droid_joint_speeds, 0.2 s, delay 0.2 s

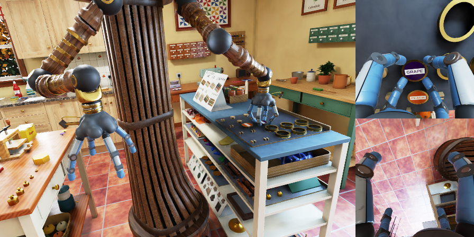R joints -62 -48 69 123 45 -98 -81, 376 -508 154, 0 0 -100, 0 100 0, 195, tips 0 -110 179, 109 0 179, 0 109 179, -109 0 179. L joints -31 65 126 104 -53 -65 101, 475 428 30, 0 0 -100, 98 19 0, 63, tips 0 41 179, 41 0 178, 0 -41 178, -42 0 178. Torso joints 642. Base. Camera 1030 -733 505, -71 62 -33, 68 73 -9

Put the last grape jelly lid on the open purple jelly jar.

[0.00, 0.00, 0.00, 0.00, 0.00, 0.00, 0.00, 0.00, 0.000, 0.000, 0.000, 0.000, 0.000, 0.000, 0.000, 0.000, 0.000, 0.000, 0.000, 0.000, 0.04, 0.07, -0.10, 0.24, -0.04, -0.18, -0.16, 0.70, 0.000, 0.000, 0.000, 0.000, 0.000, 0.000, 0.000, 0.000, 0.000, 0.000, 0.000, 0.000, 0.000, 0.000, 0.000, 0.00]
